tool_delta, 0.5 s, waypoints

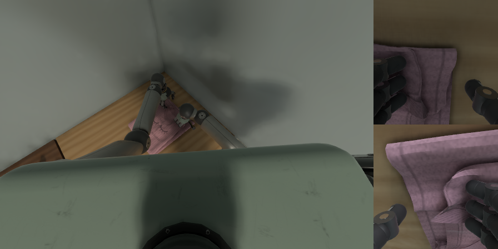R -18 746 373, -8 95 30, -79 12 -60, 64, tips 0 -42 145, 23 40 146, 0 40 146, -23 40 146. L -132 749 513, 10 99 10, 76 -14 64, 64, tips 0 41 145, 23 -40 147, 0 -40 147, -23 -40 147. Base. Head -4 66. Camera 786, 0 91 40, 100 0 0

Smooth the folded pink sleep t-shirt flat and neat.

R501500502500500500499t500500500i500500500m500500500r500499500 L500500504500500500501t500501500i500499500m500500499r500500500 B500500500 E499500
